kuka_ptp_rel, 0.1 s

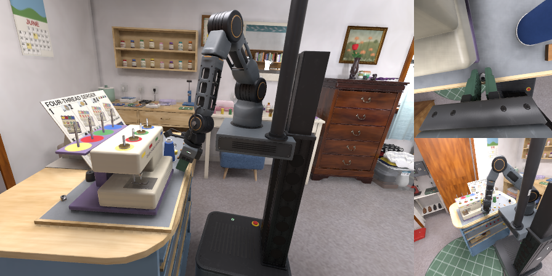R joints -61 40 128 -96 17 146, 290 301 43, 37 6 -93, 16 -99 0, 12. Torso joints 578. Base. Camera 71 963 406, 18 -93 -33, -98 -20 5

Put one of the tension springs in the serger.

PTP_REL {A1 -0.64, A2 -3.60, A3 1.24, A4 8.01, A5 0.41, A6 -7.75}
GRIP(0.1)
